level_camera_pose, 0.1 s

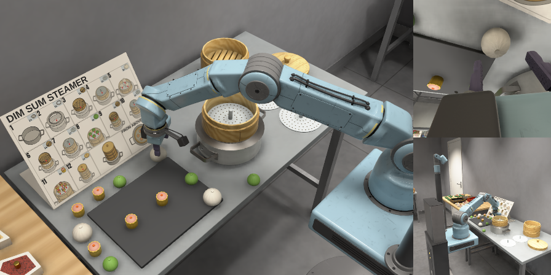R -143 1026 975, 0 100 0, 25 0 97, 69. Base. Camera 1085, 0 70 71, 100 -1 0
R464757494500600500525500597069 B500500500

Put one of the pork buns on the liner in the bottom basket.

R462762494500600500525500597069
